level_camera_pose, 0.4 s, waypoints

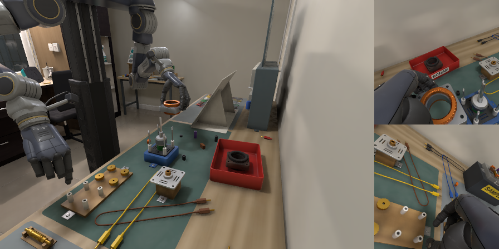R -306 309 386, 0 100 0, 77 1 -64, 11, tips 15 28 124, 15 65 126, 6 43 74, -10 40 66, -22 39 60. L -58 221 726, -18 91 -38, -90 0 43, 72, tips 15 -5 125, 20 -91 126, 4 -92 125, -13 -92 122, -28 -89 109. Base. Camera 1202, 1 39 92, 100 -2 0
R424577347500600500577501436011t500500500i500500500m500500500r500500500l500500500 L485555431482591462410500543072t500500500i500500500m500500500r500500500l500500500 B500500500

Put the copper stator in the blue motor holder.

Rr500500499 L482548416483591461408500539057t502460493i500522499m501514499r500507500
